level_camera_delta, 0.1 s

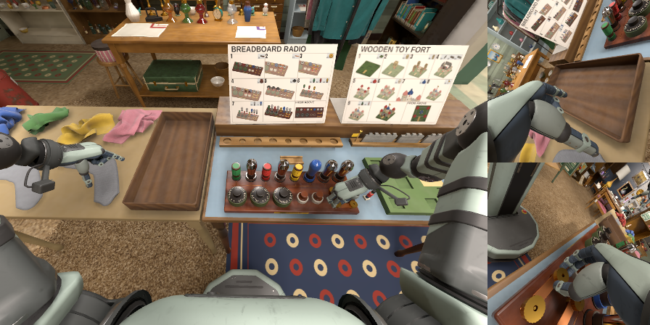R 322 583 262, 1 100 0, -99 1 -17, 17, tips 13 24 104, 20 55 105, 5 54 104, -9 35 50. L -374 421 282, 0 100 0, -52 0 -86, 61, tips 12 11 103, 13 -89 104, 5 -36 62, -9 -34 55. Base. Camera 1397, 0 80 59, 100 -1 0

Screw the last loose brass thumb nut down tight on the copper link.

R501500500501554501485t502517494i499490498m500493497r500501498 L500500500500500500501t500500500i500499500m500500500r500500500 B500500500
